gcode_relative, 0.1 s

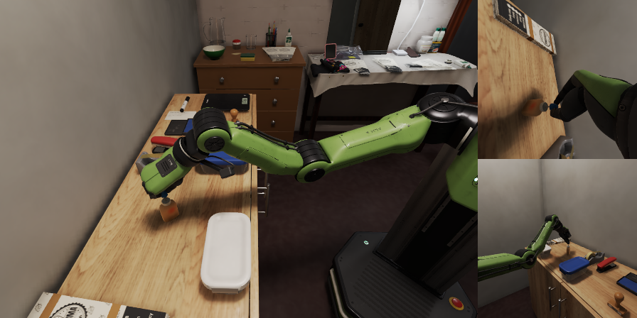R 670 -527 900, -5 -50 -87, 99 -10 0, 3, tips 15 34 125, 16 59 126, 6 44 68, -10 41 61. Camera 795 -100 1327, -51 -58 -64, -74 67 -3

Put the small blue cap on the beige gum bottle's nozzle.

G91 G1 X1.2 Y1.3 Z-2.1 A0.0 B0.0 C0.0 S0.0
